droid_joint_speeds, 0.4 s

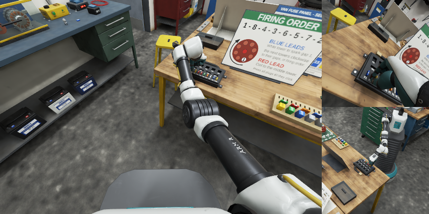R joints 63 -9 43 -31 -71 42, 731 -204 59, 6 -3 -100, 83 -55 7, 0, tips 15 38 124, 16 56 126, 6 44 74, -10 40 66, -21 39 60. Torso joints 301. Base. Camera 101 -2 531, 59 -1 -81, -1 -100 0

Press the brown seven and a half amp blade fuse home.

[-0.02, 0.00, 0.03, 0.00, -0.01, 0.00, 1.00, 0.000, 0.000, 0.000, 0.000, 0.000, 0.000, 0.000, 0.000, 0.000, 0.000, 0.000, 0.000, 0.000, 0.000, 0.000, 0.000, 0.000, 0.000, 0.000]
